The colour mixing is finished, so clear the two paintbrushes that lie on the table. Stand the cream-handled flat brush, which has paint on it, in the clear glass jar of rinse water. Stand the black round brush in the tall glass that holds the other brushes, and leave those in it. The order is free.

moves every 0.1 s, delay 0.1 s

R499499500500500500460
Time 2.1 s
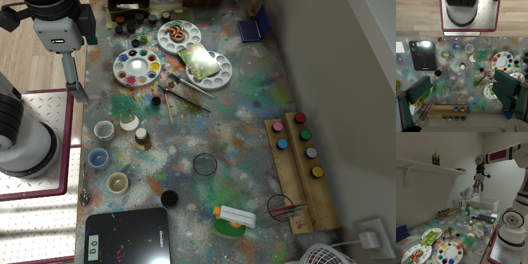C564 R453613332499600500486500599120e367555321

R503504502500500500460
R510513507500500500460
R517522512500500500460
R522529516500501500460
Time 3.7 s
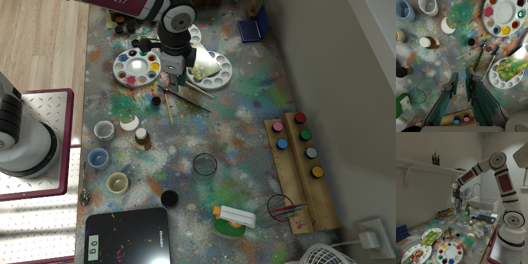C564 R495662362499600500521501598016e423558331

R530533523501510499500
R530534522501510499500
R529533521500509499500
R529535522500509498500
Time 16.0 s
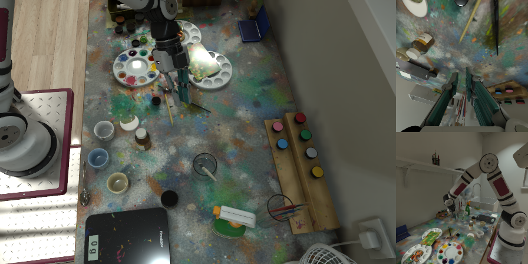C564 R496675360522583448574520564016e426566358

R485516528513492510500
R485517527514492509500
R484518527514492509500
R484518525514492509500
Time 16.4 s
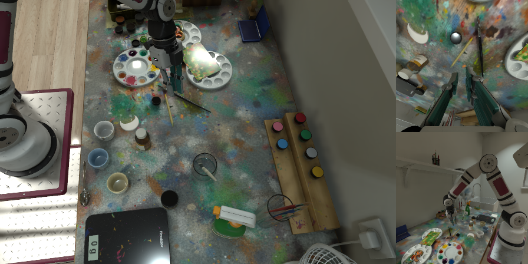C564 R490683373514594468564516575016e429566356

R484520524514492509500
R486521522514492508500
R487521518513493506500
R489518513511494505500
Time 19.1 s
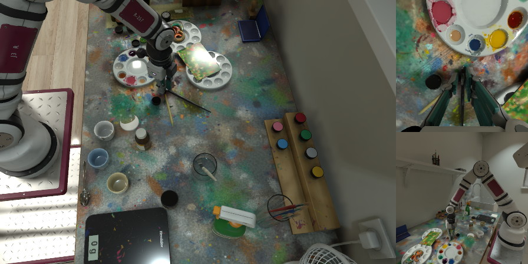C564 R481703388500600501546500589016e441571352

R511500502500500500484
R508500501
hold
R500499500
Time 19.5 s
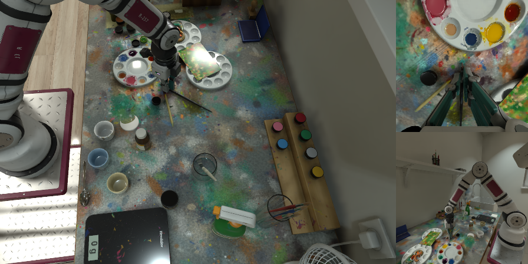C564 R484704388499600500546500589006e443573353

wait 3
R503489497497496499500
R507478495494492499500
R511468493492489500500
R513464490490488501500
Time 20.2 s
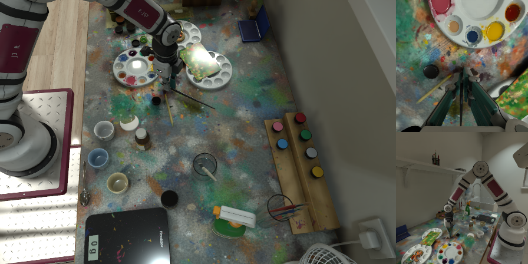C564 R485699387500600496541503591006e441571353

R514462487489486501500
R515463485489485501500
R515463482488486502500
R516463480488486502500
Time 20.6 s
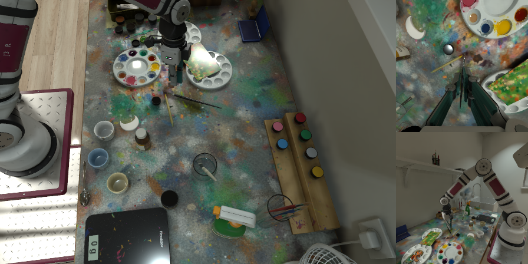C564 R492684382501598482521518596000e438569351

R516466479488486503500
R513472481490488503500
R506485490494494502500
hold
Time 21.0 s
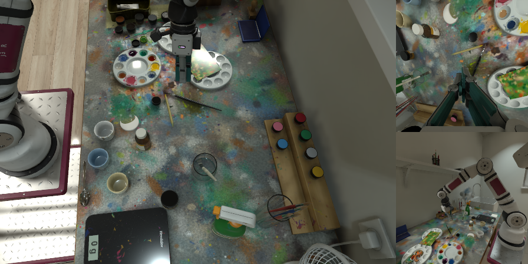C564 R498672375502595468503532595000e437567349

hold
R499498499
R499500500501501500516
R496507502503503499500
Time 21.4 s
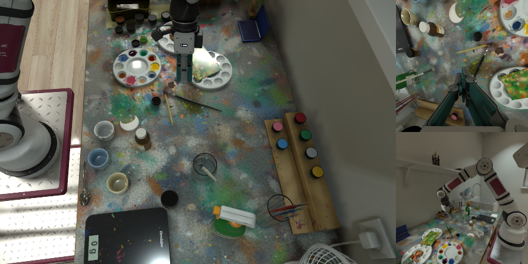C564 R499670373501593465500535593000e437568350

R493516503506505499500
R490524505509507498500
R489530507512509498500
R488532508513510498500
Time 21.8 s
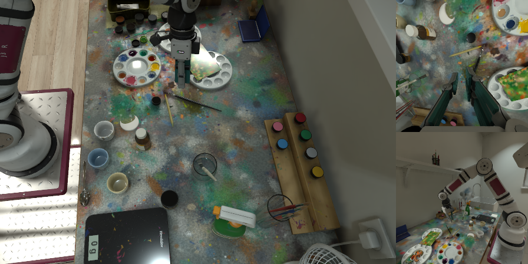C564 R497675375501595470505530595016e437568349

R487532508513510499500
R487530509512510499500
R489527508511510499500
R491521507510507500500
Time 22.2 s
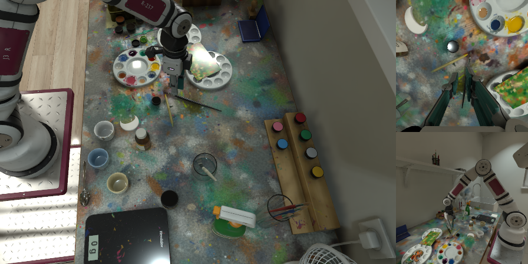C564 R491691379500599490522510597016e440569348

R493514505507505500500
R496506502
R498500500501501500500
R499498499
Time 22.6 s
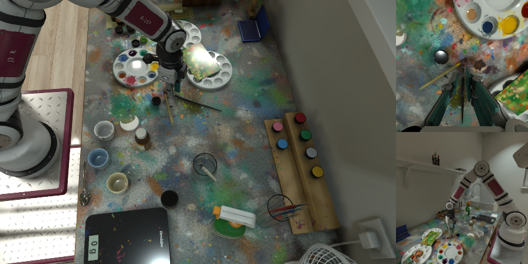C564 R489699382500600499530501595016e442570348

hold
R500499500
R500501500
R501502501501500500500
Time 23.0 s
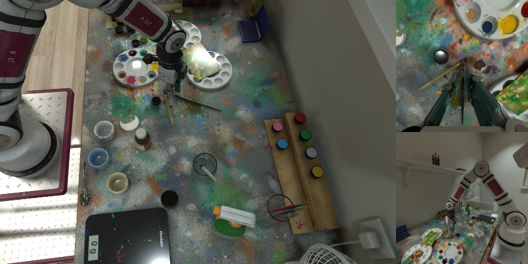C564 R489699382500600500530500595016e443570347

R501503501
R500504500
R499504500
R499504499
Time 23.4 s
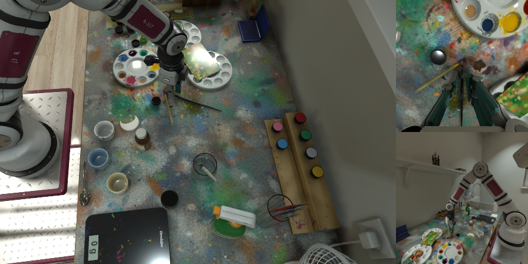C564 R489701382500600501530499595016e444572348

R500504499
R500504499
R499503500
R499498499
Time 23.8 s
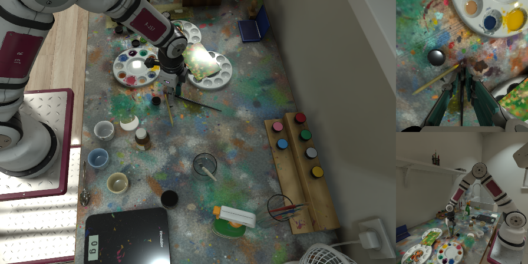C564 R489704382500600501531499595016e446573349

R499498500
hold
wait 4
R499499499
R499500499500500500484
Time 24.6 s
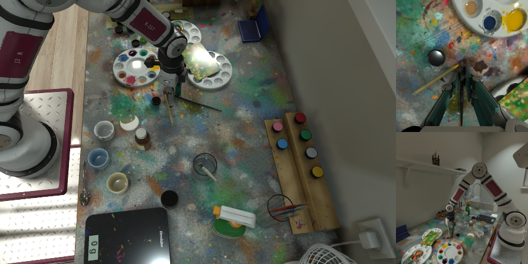C564 R489703382500600501530499595016e446573349

hold
hold
hold
hold
hold
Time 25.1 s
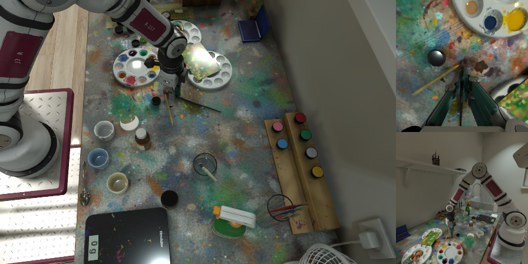C564 R489704382500600500531500595006e446573349

R504490497497497500500
R509479494494493500500
R513469492491490501500
R516464489489488502500
R518462485487486502500
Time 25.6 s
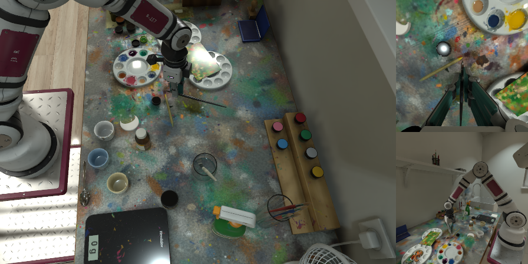C564 R492698380500600495524505597006e443571349

R518461482487486502500
R518461481487486503500
R518462479487486504500
R518464478487487505500
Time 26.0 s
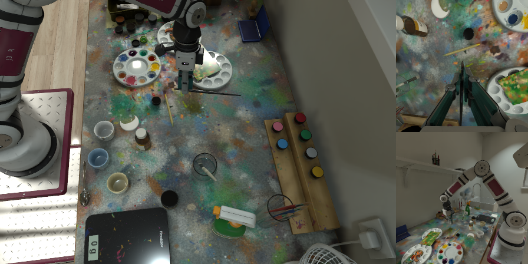C564 R501680373499597475501525597006e441570348

R518465477487487505500
R518465475487487506500
R518465473487487506500
R518466472487487507500
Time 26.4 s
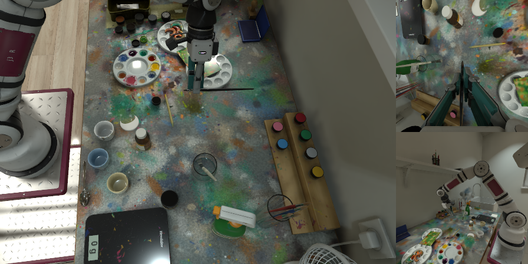C564 R508665363498590457479541589006e443571348

R517466472486487507500
R517467471486488508500
R517468470487489509500
R518470469487489509500
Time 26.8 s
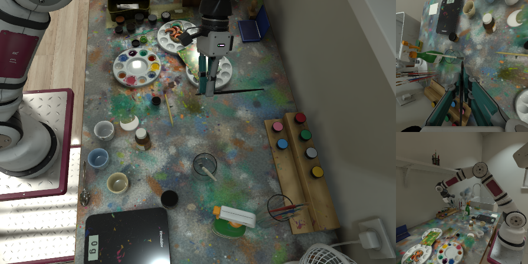C564 R516651351498581441458553574006e445572348

R517470468487489509500
R517470468487490510500
R517471467487490511500
R517473467487491511500
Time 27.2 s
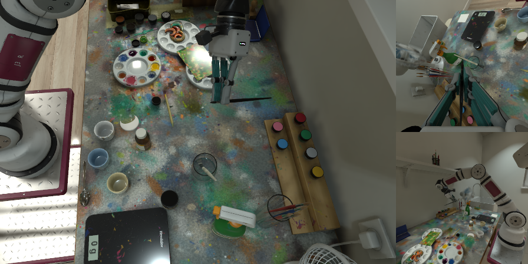C564 R524639338497568427439557556006e448574347

R518473466487491511500
R518474465487491512500
R517475465487492512500
R517477464487493512500
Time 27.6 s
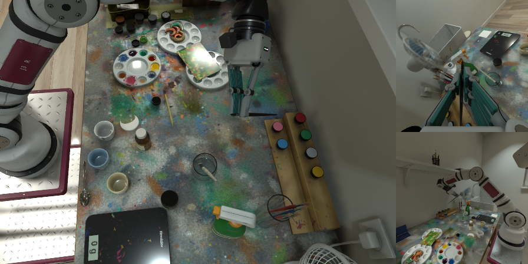C564 R531628324496553416423552536006e453577345

R517479463487494512500
R517481462487494513500
R518484461487494513500
R518488461488495513500
